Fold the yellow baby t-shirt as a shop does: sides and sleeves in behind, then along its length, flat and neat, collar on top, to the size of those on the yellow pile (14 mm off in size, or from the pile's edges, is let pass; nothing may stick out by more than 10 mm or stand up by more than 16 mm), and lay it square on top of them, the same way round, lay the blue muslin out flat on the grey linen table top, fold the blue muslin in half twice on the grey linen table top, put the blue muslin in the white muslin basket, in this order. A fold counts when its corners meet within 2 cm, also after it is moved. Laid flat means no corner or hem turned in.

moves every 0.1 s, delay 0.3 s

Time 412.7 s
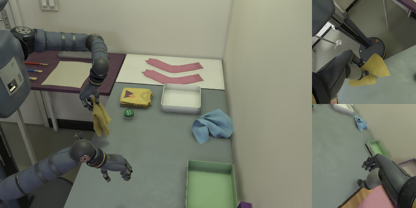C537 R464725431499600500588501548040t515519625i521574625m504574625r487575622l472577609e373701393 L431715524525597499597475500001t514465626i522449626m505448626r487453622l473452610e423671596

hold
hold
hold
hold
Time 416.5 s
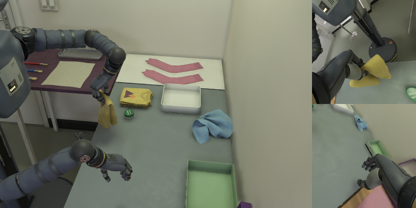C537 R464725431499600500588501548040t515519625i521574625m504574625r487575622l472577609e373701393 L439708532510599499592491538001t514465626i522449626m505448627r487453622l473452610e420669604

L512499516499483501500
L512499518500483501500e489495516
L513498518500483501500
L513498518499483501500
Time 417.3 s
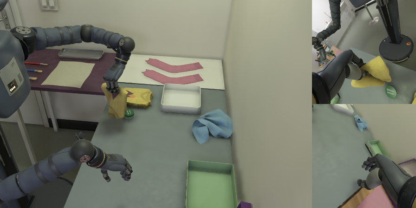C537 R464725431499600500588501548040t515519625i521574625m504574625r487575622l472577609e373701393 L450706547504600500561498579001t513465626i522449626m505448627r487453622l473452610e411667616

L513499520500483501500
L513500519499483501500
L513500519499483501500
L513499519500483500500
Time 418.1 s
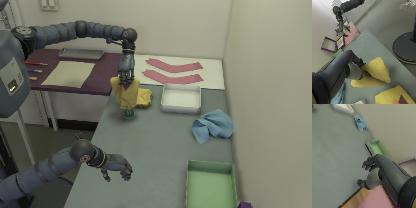C537 R464725431499600500588501548040t515519625i521574625m504574625r487575622l472577609e373701393 L462706565501600500512500599001t512464626i522449626m505448627r487453622l473452610e401666626

L514500518500483499500
L514500518500483499500
L514500517500482500500
L515500517500482500500
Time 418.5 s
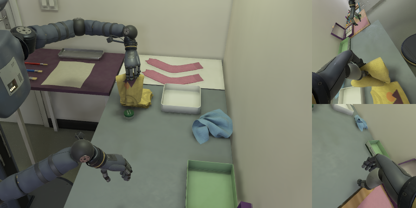C537 R464725431499600500588501548040t515519625i521574625m504574625r487575622l472577609e373701393 L468706572500600500486500599001t512464625i522450626m505447627r487453622l473452610e397664629

L515500517500483500500
L514500516500483500500
L514500515500483500500
L513500515500483500500
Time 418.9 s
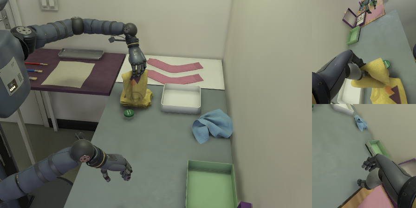C537 R464725431499600500588501548040t515519625i521574625m504574625r487575622l472577609e373701393 L474706580500600500460500592001t512464625i522450626m505447627r487453622l473452610e394664631

L513500514500483499500
L513500512501483499500
L512501510501483500500e500494501
L512501509500482500500
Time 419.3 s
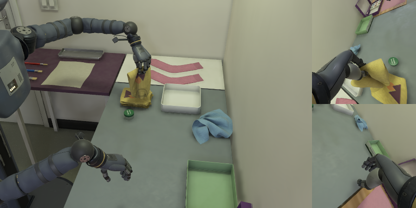C537 R464725431499600500588501548040t515519625i521574625m504574625r487575622l472577609e373701393 L481706587500600499437500578001t511464625i522450626m505447627r487453622l473452610e393663632

L512500509500482499500
L511500509500484499500
L509500508500485500500
L509501506500485500500
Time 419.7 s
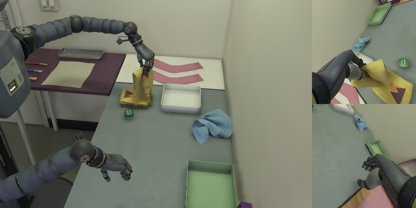C537 R464725431499600500588501548040t515519625i521574625m504574625r487575622l472577609e373701393 L486707592500600500419500558001t511464625i522450626m505447627r487453622l473452610e393661632

L508501505500486500500
L507501504500488500500
L506501504501489500500
L506501503501490500500
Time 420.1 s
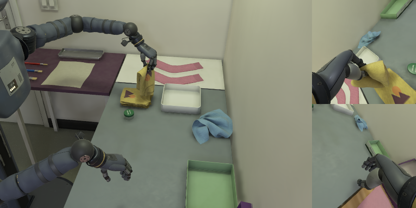C537 R464725432499600500588501548040t515519625i521574625m504574625r487575622l472577609e373701393 L490707595500600499407500538001t511464625i522450625m505447627r487453622l473452610e393661632

L505500502500491500500
L504500502500493500500
L503500502500494500500
L503500501500495500500
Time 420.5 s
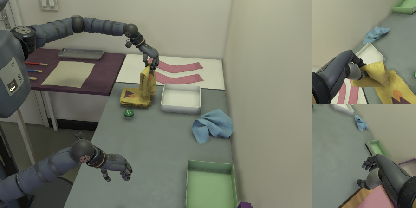C537 R464725431499600500588501548040t515519625i521574625m504574625r487575622l472577609e373701393 L493708597500600500402500522001t510464625i522450625m505447627r487453622l473452610e395661631

L502500501500496500500
L501501501500497500500t507471489
hold
hold
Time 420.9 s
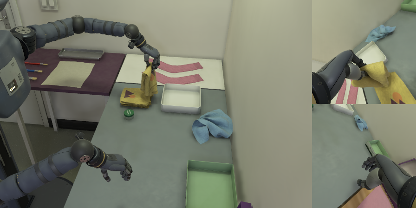C537 R464725431499600500588501548040t515519625i521574625m504574625r487575622l472577609e373701393 L495708597500600500401500513001t510464625i522450625m505447627r487453622l473452610e396662630

hold
hold
hold
L500499500
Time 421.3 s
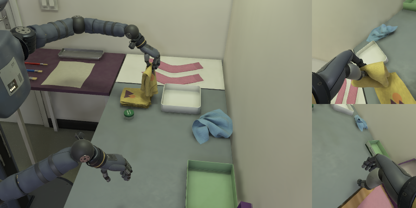C537 R464725431499600500588501548040t515519625i521574625m504574625r487575622l472577609e373701393 L495708598500600499401500511001t510464625i522451625m505446627r487453622l473452610e396662630

hold
hold
hold
hold
hold
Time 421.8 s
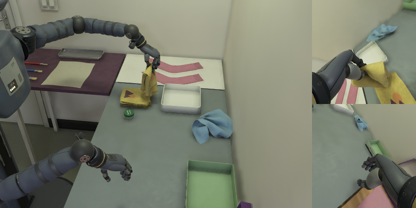C537 R464725431499600500588501548040t515519625i521574625m504574625r487575622l472577609e373701393 L495708598500600500401500511001t510464625i522451625m505446627r487453622l473452610e396662630

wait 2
L499500500
L497500500 B502500500
L495500500 B504500500
L494500500 B506500500
L493500501 B508500500
L491500502 B510500500
L490500501 B511500500
